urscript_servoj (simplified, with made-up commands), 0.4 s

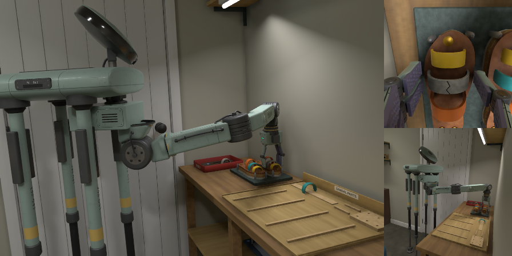R joints -4 101 -91 68 -80 93 -44, 725 387 865, 1 0 -100, -90 -44 0, 70. Torso joints 600. Base. Camera 590 -1091 1259, -15 98 -15, 99 14 -6
servoj([-0.0635, 1.7555, -1.5854, 1.1822, -1.3999, 1.6261, -0.7722])
rq_move(106)
set_torso([0.600])
set_base([0.000, 0.000, 0.0000])

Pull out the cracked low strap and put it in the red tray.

servoj([-0.0688, 1.7540, -1.5854, 1.1702, -1.3957, 1.6333, -0.7783])
rq_move(165)
set_base([0.000, 0.000, 0.0002])
